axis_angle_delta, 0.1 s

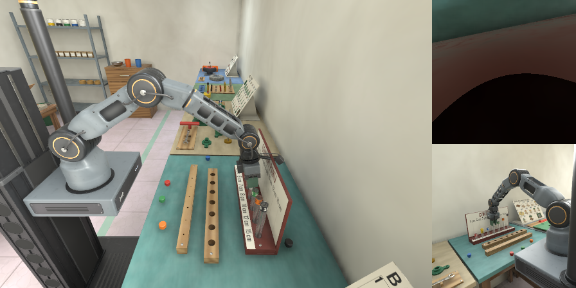R 655 -9 893, 19 0 -98, -1 -100 0, 23. Base. Camera 496 -596 1388, 3 87 -50, 100 -2 2

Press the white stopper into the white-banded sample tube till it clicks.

position: 0.0 0.0 0.0; rotation: 0.56 -0.82 -0.09 0.1; gripper: 3.5
base: 0.0 0.0 0.0
